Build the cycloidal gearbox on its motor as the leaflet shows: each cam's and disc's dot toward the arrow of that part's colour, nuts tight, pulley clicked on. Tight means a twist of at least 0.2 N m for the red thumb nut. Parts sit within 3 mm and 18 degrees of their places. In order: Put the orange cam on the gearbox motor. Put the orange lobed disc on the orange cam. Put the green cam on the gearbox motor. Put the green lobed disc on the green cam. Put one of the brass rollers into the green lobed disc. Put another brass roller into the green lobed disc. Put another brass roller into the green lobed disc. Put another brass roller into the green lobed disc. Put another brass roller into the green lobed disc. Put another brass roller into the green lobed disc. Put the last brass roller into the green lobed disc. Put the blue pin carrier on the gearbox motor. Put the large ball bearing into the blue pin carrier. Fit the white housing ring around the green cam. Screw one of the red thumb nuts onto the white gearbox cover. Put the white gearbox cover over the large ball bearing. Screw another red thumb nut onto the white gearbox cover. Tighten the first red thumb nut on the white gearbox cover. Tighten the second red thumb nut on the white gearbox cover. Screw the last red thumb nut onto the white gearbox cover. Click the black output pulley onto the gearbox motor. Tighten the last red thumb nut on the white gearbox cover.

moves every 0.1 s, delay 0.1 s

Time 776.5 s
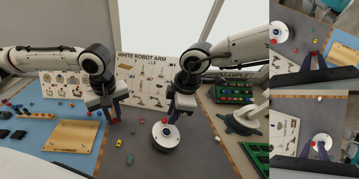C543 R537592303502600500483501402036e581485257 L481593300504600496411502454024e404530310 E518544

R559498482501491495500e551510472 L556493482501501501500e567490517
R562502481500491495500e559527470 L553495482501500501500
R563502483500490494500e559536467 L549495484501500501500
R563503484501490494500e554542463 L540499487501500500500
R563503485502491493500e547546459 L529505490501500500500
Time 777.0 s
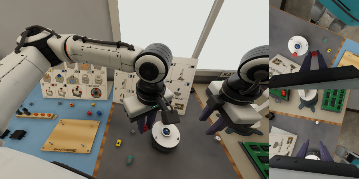C543 R569591293510599503501503400044e609494240 L510590291500600499411499455024e439525318 E518544

R564502487502492493500e536540456 L517510494
R565502489501492492500e526535458 L508512497
R565501491501491492500 L503507500
R565501492502491492500
R566501494502492492500e509526464 L500500500
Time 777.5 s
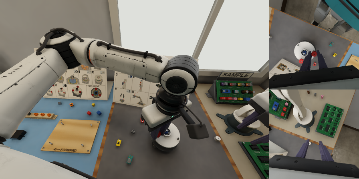C543 R604592286520597509518505402044e628515215 L519594288500600500411500455024e450527318 E518544

R566501496501492491500
R567501499501492491500
R566501503501491491500
R566501508501492491500
R565501512501493491500
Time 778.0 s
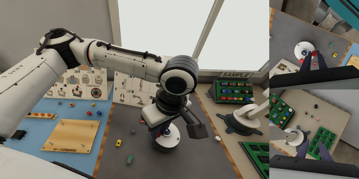C543 R640593285532593516535504406044e630527200 L519594288500600500411500455024e450527318 E518544

R564501518501493492500
R562501524502494492500
R560501529503495492500
R558502532503496492500
R556505534504497493500
